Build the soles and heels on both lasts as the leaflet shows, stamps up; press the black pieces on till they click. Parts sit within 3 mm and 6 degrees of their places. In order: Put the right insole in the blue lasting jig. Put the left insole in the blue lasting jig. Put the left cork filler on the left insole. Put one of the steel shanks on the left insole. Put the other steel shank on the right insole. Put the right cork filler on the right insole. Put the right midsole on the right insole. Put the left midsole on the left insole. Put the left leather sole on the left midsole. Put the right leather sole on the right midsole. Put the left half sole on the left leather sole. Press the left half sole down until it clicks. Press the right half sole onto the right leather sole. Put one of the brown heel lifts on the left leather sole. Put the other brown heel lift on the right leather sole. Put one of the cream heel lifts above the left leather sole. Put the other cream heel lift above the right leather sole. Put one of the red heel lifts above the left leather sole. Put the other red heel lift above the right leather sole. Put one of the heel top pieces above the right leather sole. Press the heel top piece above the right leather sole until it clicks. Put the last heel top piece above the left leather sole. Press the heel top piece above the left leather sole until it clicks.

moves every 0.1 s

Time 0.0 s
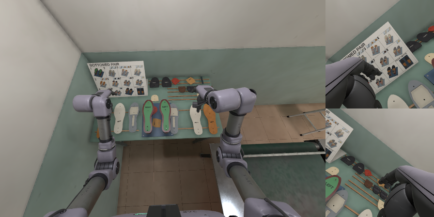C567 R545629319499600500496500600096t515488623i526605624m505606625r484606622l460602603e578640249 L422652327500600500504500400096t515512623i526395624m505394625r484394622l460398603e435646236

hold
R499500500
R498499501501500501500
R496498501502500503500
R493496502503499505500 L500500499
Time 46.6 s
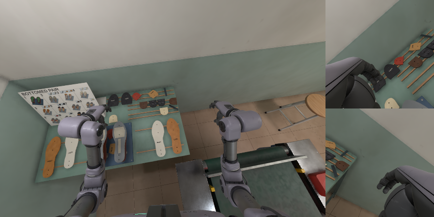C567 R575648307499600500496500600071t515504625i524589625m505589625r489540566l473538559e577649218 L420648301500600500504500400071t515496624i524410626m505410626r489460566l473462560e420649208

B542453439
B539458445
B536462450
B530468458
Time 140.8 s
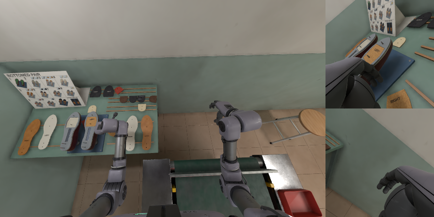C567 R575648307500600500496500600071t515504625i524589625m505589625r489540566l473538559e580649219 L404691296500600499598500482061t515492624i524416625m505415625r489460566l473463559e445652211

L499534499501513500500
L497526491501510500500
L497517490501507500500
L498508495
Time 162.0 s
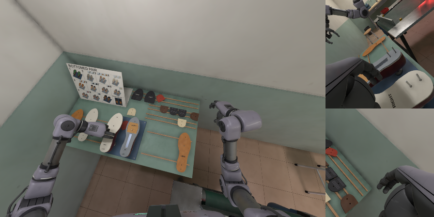C567 R575648307500600500496500600071t515504625i524589625m505589625r489540566l473538559e580649219 L411671280501600504401501517074t515498624i525409625m505408625r489460566l473462559e382625206

L500493500
hold
hold
hold
B500503499
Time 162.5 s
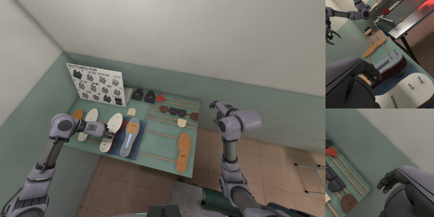C567 R575648307500600500496500600071t515504625i524589625m505589625r489540566l473538559e580649219 L411669280502600504401501517074t515498624i525409625m505408625r489460566l473462559e380623206

B500512496
B501525492
B502539488
B502550485
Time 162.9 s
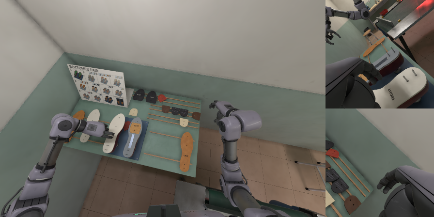C567 R575648307500600500496500600071t515504625i524589625m505589625r489540566l473538559e580649219 L411669280502600504401501517074t515498624i525409625m505408625r489460566l473462559e380623206

B502557483
B503563481
B503564481
B503564481
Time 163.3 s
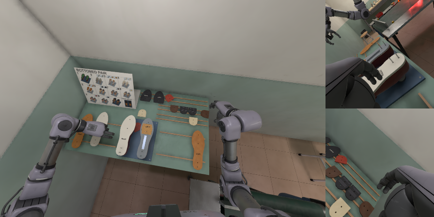C567 R575648307500600500496500600071t515504625i524589625m505589625r489540566l473538559e580649219 L411669280502600504401501517074t515498624i525409625m505408625r489460566l473462559e380623206

B503560482
B503552484
B502541487
B501528491
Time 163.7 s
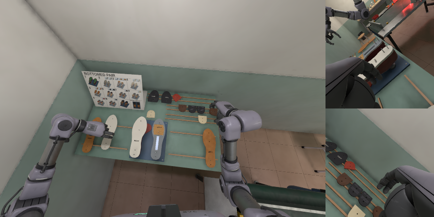C567 R575648307500600500496500600071t515504625i524589625m505589625r489540566l473538559e580649219 L410669280501600504402501517074t515498624i525409625m505408625r489460566l473462559e381623206

B501516495
hold
hold
hold
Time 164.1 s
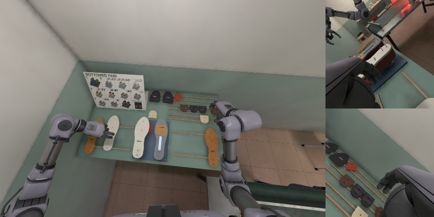C567 R575648307500600500496500600071t515504625i524589625m505589625r489540566l473538559e580649219 L411669280502600504401501517074t515498624i525409625m505408625r489460566l473462559e380623206

hold
hold
hold
hold
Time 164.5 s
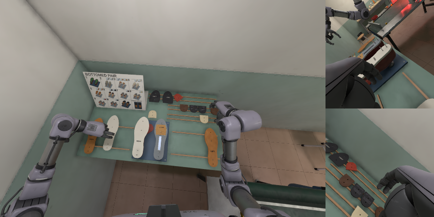C567 R575648307500600500496500600071t515504625i524589625m505589625r489540566l473538559e580649219 L411669280502600504401501517074t515498624i525409625m505408625r489460566l473462559e380623206

L497512502t500502500i500498500m500498500
L492527505499499500500
L489543508498498500500
L486552510498498501500
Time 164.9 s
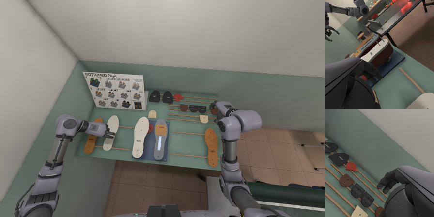C567 R575648307500600500496500600071t515504625i524589625m505589625r489540566l473538559e580649219 L408679282502600503401501516078t515500624i525407625m505407625r489460566l473462559e387630208

L485554510498498501500
L487547509
L490535506499499502500
L493524504
